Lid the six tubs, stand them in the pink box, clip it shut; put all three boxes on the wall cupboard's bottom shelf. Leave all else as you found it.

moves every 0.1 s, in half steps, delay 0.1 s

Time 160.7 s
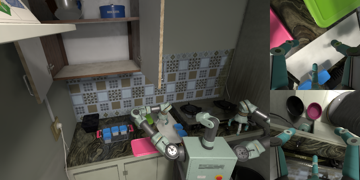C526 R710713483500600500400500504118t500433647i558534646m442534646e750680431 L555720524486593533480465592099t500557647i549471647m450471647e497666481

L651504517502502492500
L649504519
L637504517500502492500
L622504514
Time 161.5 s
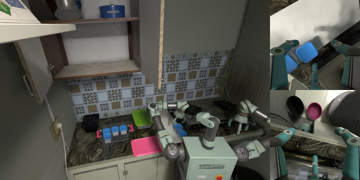C526 R711713483500600500400500504118t500433647i558534646m442534646e750680431 L595721529491594533479466592099t500557647i549471647m450471647e531665499

hold
hold
hold
hold
hold
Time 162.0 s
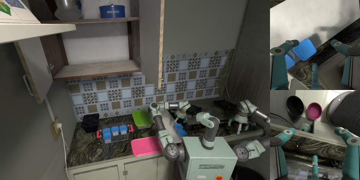C526 R710713483500600500400500504118t500433647i558534646m442534646e750679431 L598722530492594533479466591099t500557647i549471647m450471647e533665499

L496498497
L494498497
hold
L494498497
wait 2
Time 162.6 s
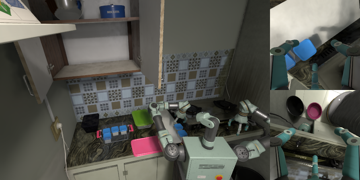C526 R710713483500600500400500504118t500433647i558534646m442534646e750680431 L598722530492594533479466591099t500557647i549471647m450471647e533665499

hold
L498532498
L498562498t500496500i497502500m503502500
L496574497t500495500i496503500m504502500
L498560498m504502500
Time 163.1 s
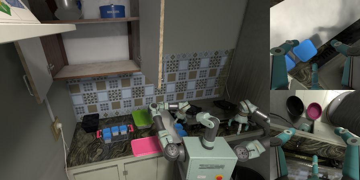C526 R711713483500600500400500504118t500433647i558534646m442534646e750680431 L598725530492594534479465591098t500557647i549471647m451471647e533668500

L498534498i496502500m504502500
L498516498t500499500i496502500m504502500
L498504498t500499500m503502500
L498496498t500496500
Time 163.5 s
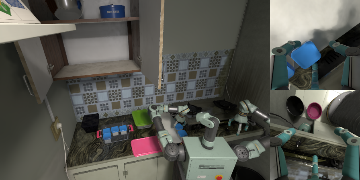C526 R710713483500600500400500504118t500433647i558534646m442534646e750680431 L598733530492594533479466591088t500553647i544474647m455474647e533672502

L498484498t500489499i486508498m514508498
L498464500t500474495i467519490m533519490
L498428500t500501500i499499500m501499500
L496392497i501495500m499495500
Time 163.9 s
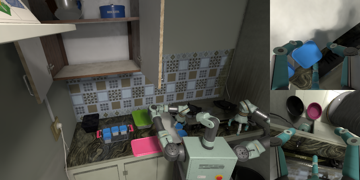C526 R710713483500600500400500504118t500433647i558534646m442534646e750680431 L598731530492594533479466591072t500540645i542481646m458481646e533672501

L493368496i501490501m498493501
L487362495i499494500m501495500
L467380493500500498500m502496500
L441404490501500496500m503497500
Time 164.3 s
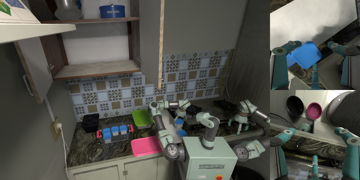C526 R710713483500600500400500504118t500433647i558534646m442534646e750680431 L597715530492594534479465591084t500548647i544474647m455476647e532661497

L409438486501500494500i498500500
L379464482501500494500i498501500m503500500
L361484481502500492500m503501500
L351496479502500492500i497502500m503502500
